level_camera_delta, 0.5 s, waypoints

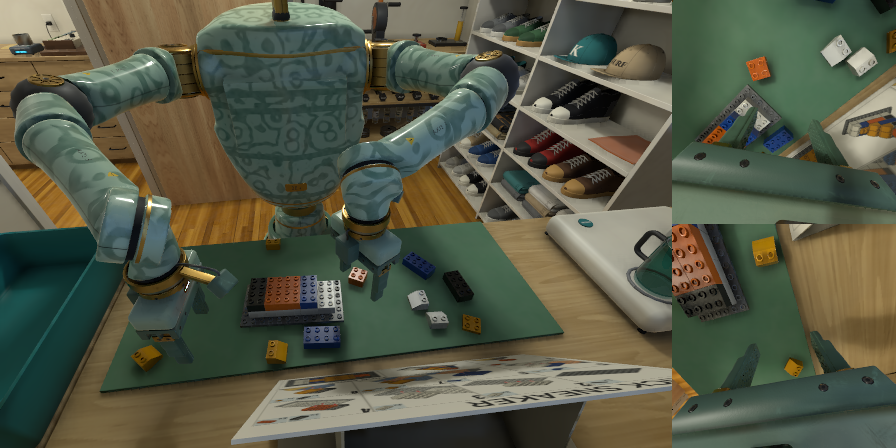R -217 431 253, 0 100 0, 4 0 -100, 71. L 45 423 349, 0 100 1, 62 0 -78, 71. Base. Camera 1366, 0 65 76, 100 0 0

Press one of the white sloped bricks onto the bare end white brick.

R500500500 L593521483500430500500
